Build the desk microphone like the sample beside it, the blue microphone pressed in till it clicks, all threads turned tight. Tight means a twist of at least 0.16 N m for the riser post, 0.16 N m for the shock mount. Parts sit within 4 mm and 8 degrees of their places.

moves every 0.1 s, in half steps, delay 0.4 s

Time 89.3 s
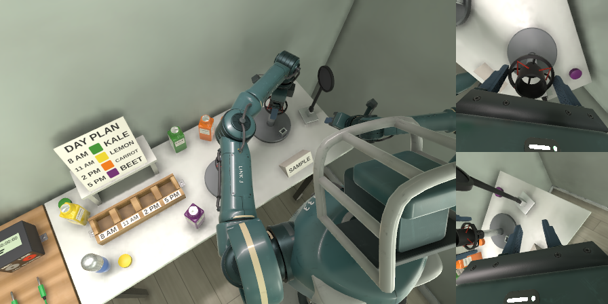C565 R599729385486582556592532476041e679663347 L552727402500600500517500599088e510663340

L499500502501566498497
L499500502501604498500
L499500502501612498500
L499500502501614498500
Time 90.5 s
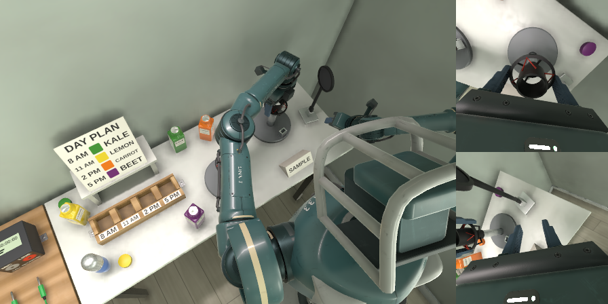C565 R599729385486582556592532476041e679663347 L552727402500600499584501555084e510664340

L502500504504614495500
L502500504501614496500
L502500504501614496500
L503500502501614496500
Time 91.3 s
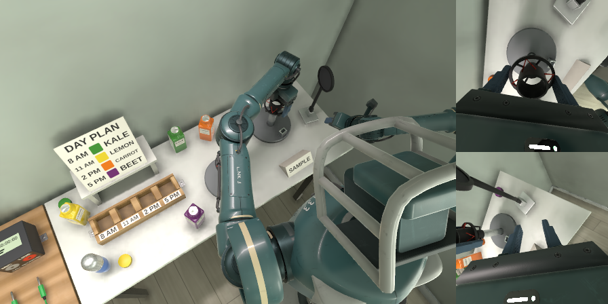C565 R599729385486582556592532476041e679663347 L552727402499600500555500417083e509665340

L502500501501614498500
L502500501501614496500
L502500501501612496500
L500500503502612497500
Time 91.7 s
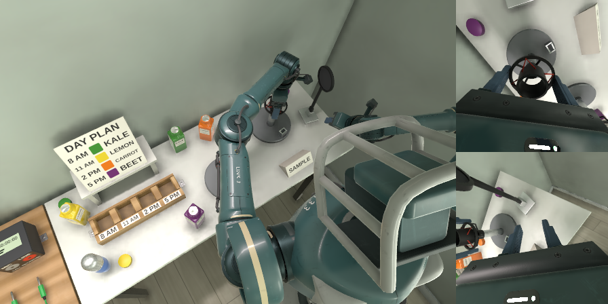C565 R599729385486582556592532476041e679662347 L552727402500600500475500403083e509665340

L500500503502612497500
L502500501502612497500
L502500501502606497500
L502500501502566497500
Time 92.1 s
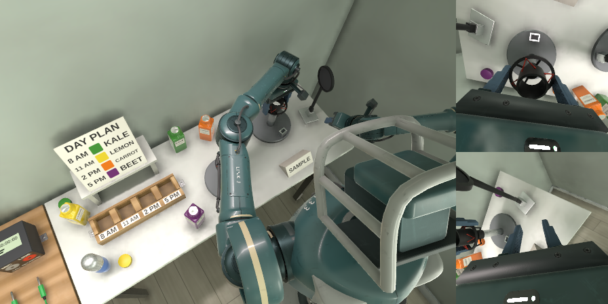C565 R599729385486582556592532476041e679662347 L552727402500600499411499454083e509666340

L502500501500524497500
hold
hold
L502500501501456498508
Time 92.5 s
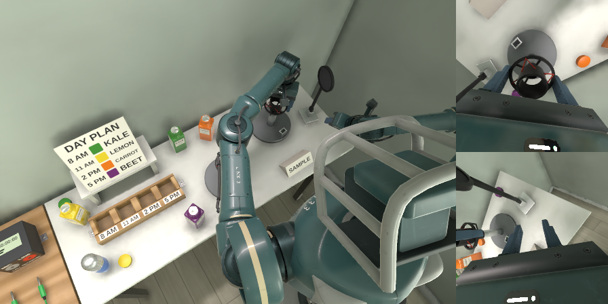C565 R599729385486582556592532476041e679662347 L552727402499600500408499539083e509667340

L502500501500412500500
L500500500498394499500
L500500500498394499500
L500500500499396502500
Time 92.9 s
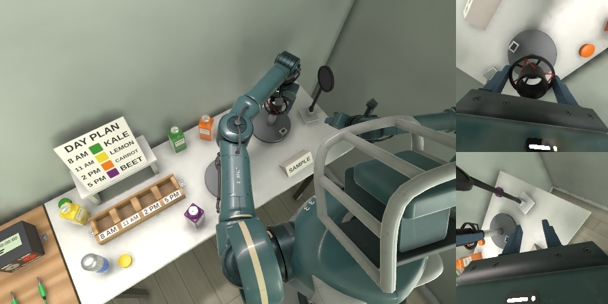C565 R599729385486582556592532476041e679662347 L552727402499600500409499541084e509667340

L500500500499396502500
L500500500499396502500
L497500500499394502500
L500500500499396502500
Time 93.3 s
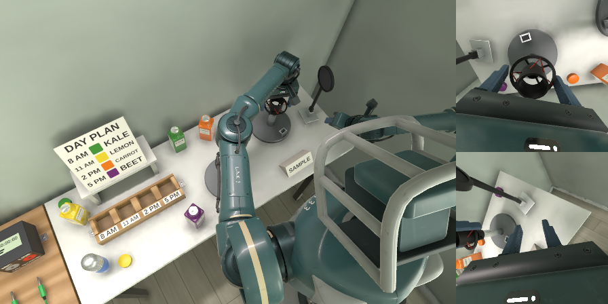C565 R599729385486582556592532476041e679662347 L552727402500600500403500475091e509667340

L500500500499396502500
L500500500499396502500
L500500500499396502500e497490500
L500500500499394502500
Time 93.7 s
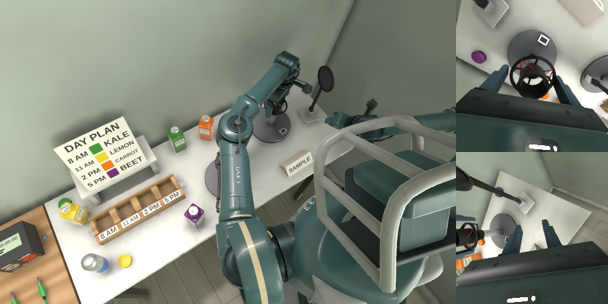C565 R599729385486582556592532476041e679662347 L552727402500600500449500414091e509666340

L500500500500394503500
L500500500500396503500
L500500500499396502500
L500500500500394500500
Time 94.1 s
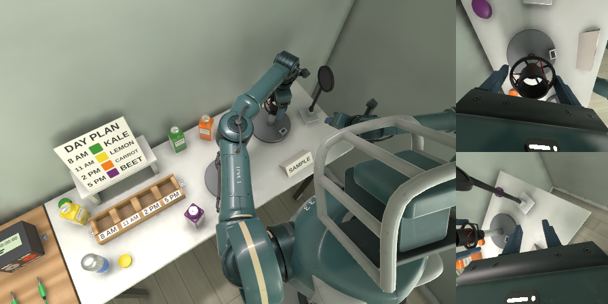C565 R599729385486582556592532476041e679662347 L552727402500600500524500403091e509665340

L500500500499396502500
L500498500499396502500
L501500498499396502500
L500500500499394502500
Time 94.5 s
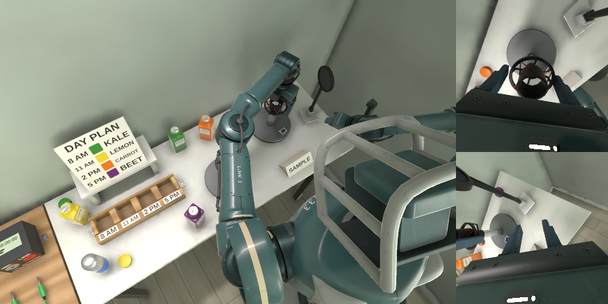C565 R599729385486582556592532476041e679662347 L552727402500600500586500448091e509664340

L499500502499394502500
L500500500499396502500
L500500500499396502500
L500500500499396502500
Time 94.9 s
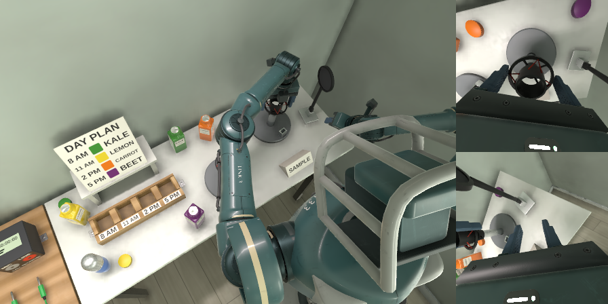C565 R599729385486582556592532476041e679662347 L552727402500600500594500533091e510664340

L500500500499396502497
L500500500499394502500
L500500500499396502500
L500500500499396502497
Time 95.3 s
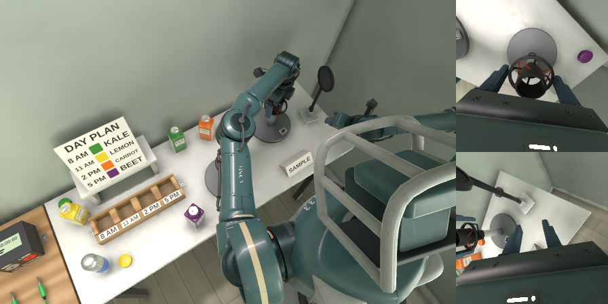C565 R599729385486582556592532476041e679662347 L552727402500600500552500585091e510663340

L500500500500408500500
L500500500500480500497
L500500500500558500500
L499500502501596498497
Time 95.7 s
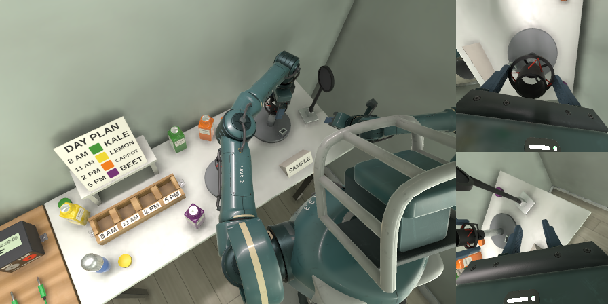C565 R599729385486582556592532476041e679662347 L552727402500600500478500597088e510663340

L499500502501602498500
L499500502503604500500
L499500502503604500500
L499500502501604498500
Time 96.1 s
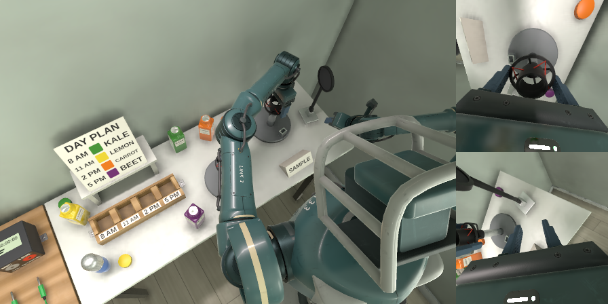C565 R599729385486582556592532476041e679662347 L553728402500600500470500595084e510663340

L499500504502604497500
L499500504502602497500
L499500504504602498500
L499500504504602498500
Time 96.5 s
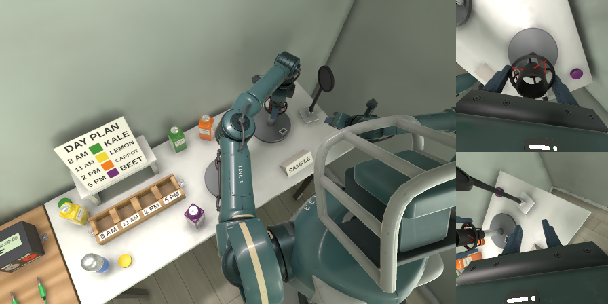C565 R599729385486582556592532476041e679662347 L553727402500600500536501593083e510663340

L499500504502604497500
L501500506502604497500
L502500504504604495500
L502500504502602494500
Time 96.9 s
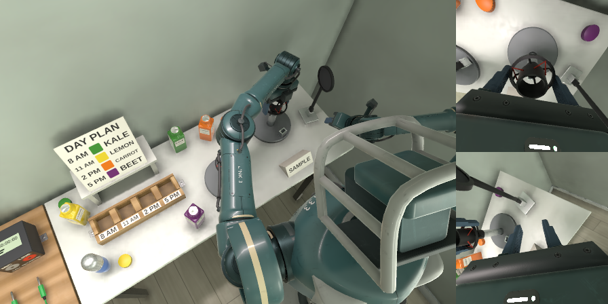C565 R599729385486582556592532476041e679662347 L552727402499600499590501543083e510664340

L502500504501602496500
L503500502501604496500
L503500502501604496500
L502500501501604496500
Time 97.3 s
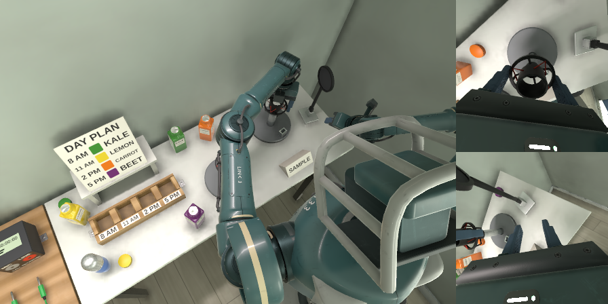C565 R599729385486582556592532476041e679662347 L552727402499600500595501468084e509665340

L502500501501600496500
L502500501500584497500
L502500501501566498500
L502500501501546498500
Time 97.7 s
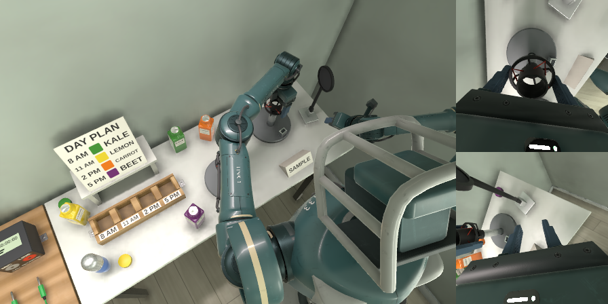C565 R599729385486582556592532476041e679662347 L552728402499600500547500411083e509666340

L499500502500526500500
L499500502500512500500
hold
hold
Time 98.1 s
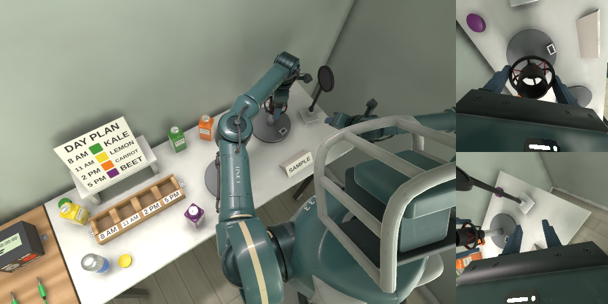C565 R599729385486582556592532476041e679662347 L552728402500600500486500401083e509666340

L500500503500502500512
hold
hold
hold
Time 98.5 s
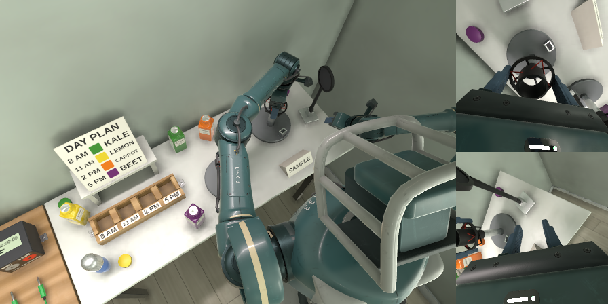C565 R599729385486582556592532476041e679662347 L552728402500600500475500403082e509666340

L501498498
R509498502 L501490498
R522496504500502497500 L500476500
R538492506502504494500 L497458500500498500500
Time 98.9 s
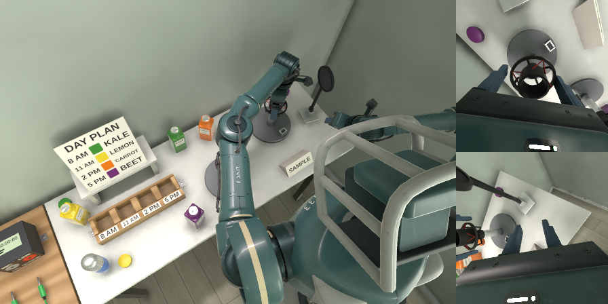C565 R599729385486582556592532476041e679662347 L552728403500600500475500403094e509666340

R548488509502504494500 L494444501500494500478
R542490507502504494500 L484436501499484502500
R529494505501504496500 L473436502499476504500
R513498503 L456444502501470506500
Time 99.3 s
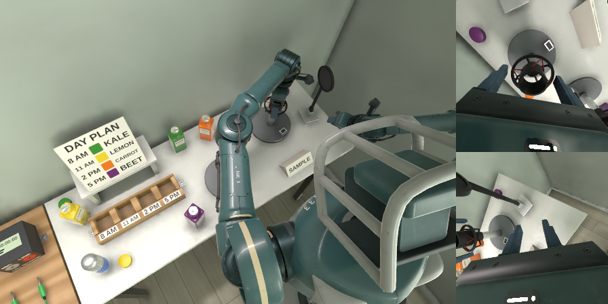C565 R603728385488582556592531475041e681662346 L552724402500600500474500403094e509665340

L446452499501466506500
R500500500 L438458495501464506500e462464491
L435464493500464507500e461470488
L432470491500462507500e455478486
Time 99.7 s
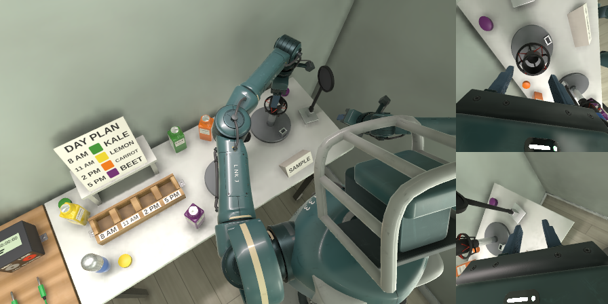C565 R610727387492582557592528473041e686663339 L548711403498600500488500401072e507658340

L431476488501464506500
R500500500 L428480482502464507500
L427484480502464507500
L430490476502464507500
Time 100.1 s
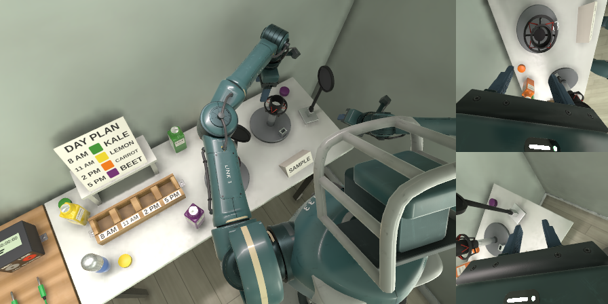C565 R611726387492582557592527473041e686663339 L533701401493600500518501402072e496650337

L429492474502464507500
L430496469502464507500
L433498466504464505500
L434502465504464505500
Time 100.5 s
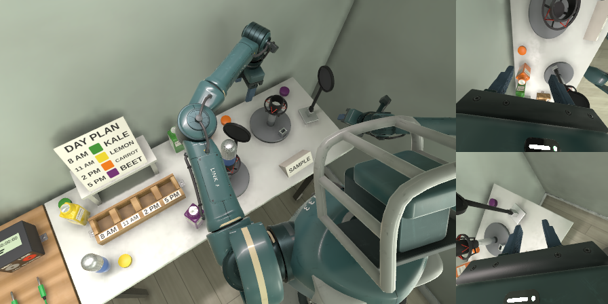C565 R611726387492582557592527473041e686663339 L519698398489599500541504409072e487647334

L435504463504464508500
L438506460504464508500
L438508455505464506500
L440512454505464506500
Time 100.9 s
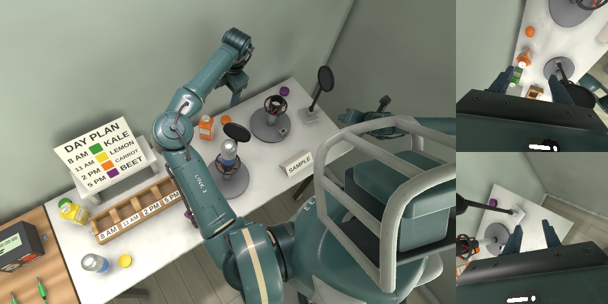C565 R611726387492582557592527473041e686663339 L504697391485599499564509424072e474645327

L442512453505464506500e457494454
L444514452505464506500
L445514450507466508500
L446518449507466508500
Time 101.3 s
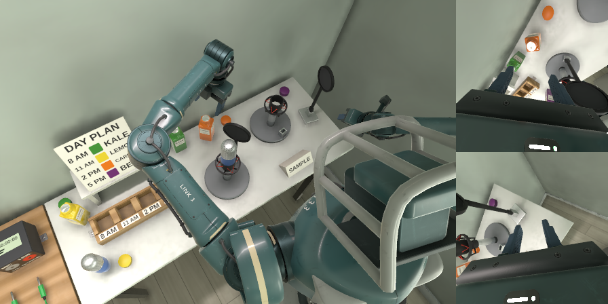C565 R611726387492582557592527473041e686663339 L490699382481598499582516444072e463645319

L449518448507464508500
L451518445507464508500
L454518445508464506500
L455520443508466506500
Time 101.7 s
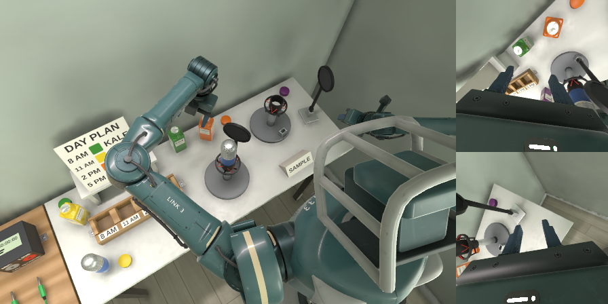C565 R611726387492582557592527473041e686663339 L478702372476597499592522469072e453644308

L455520443510466507500
L457520442510466507500
L458520440510464507500
L458520440510464507500
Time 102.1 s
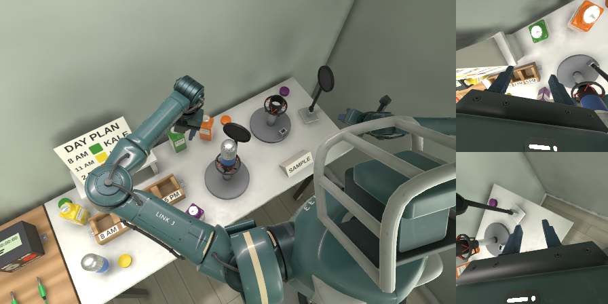C565 R611726387492582557592527473041e686663339 L467706360472596498596528496072e445647297

L461520440510466507500
L462520438510466507500
L465520438510466507500
L465520438511466509500
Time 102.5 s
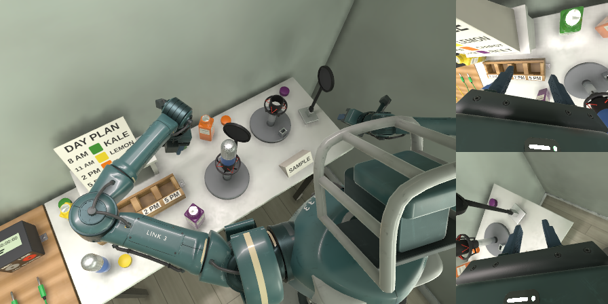C565 R611726387492582557592527473041e686663339 L457710348468595498592532524072e439651284

L466520436512466507500
L467520434512466507500
L467518434512466507500
L467518434512466507500
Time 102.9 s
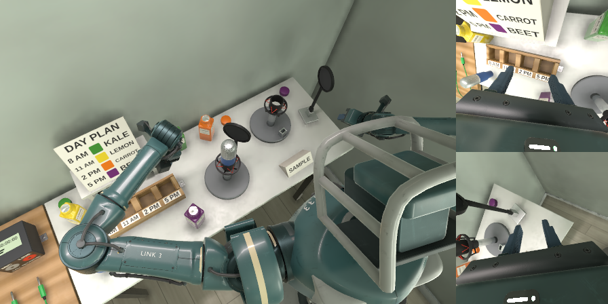C565 R611726387492582557592527473041e686663339 L449714334464593498581533549072e436656269

L468516433512468507500
L471516433514468508500
L471514433514466508500e528542421
L471512433514466508500
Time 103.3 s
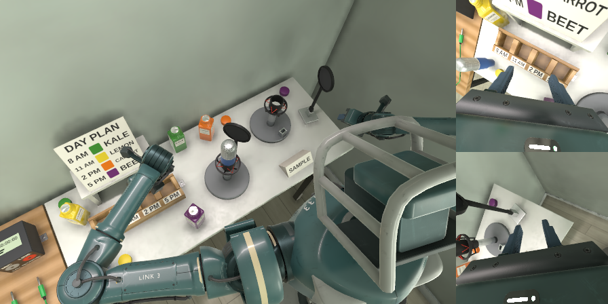C565 R611726387492582557592527473041e686663339 L440719319460591497561529573072e436665249

L474512432514468508500
L474510429514468508500
L475508431515468507500
L475504431517468508500e560536428
